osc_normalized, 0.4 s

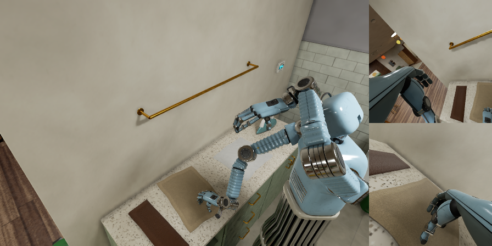R 514 -136 915, 0 0 -100, 70 -71 0, 64, tips 16 49 128, 25 129 127, 7 129 127, -11 130 122, -27 133 106. L 365 -25 1630, 0 0 -100, -100 0 0, 108, tips 16 -23 126, 25 -155 127, 7 -155 127, -11 -156 122, -28 -156 103. Camera 632 714 2171, 2 -82 -58, -100 -2 0

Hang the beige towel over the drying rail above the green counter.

[0.001, -0.002, -0.042, 0.000, 0.000, 0.000, -0.18, 0.000, 0.000, 0.000, 0.000, 0.000, 0.000, 0.000, 0.000, 0.000, 0.000, 0.000, 0.000, 0.000, 0.000, 0.000, 0.000, 0.000, 0.000, 0.000, 0.000, 0.000, -1.00, 0.000, 0.000, 0.000, 0.000, 0.000, 0.000, 0.000, 0.000, 0.000, 0.000, 0.000, 0.000, 0.000, 0.000, 0.000]
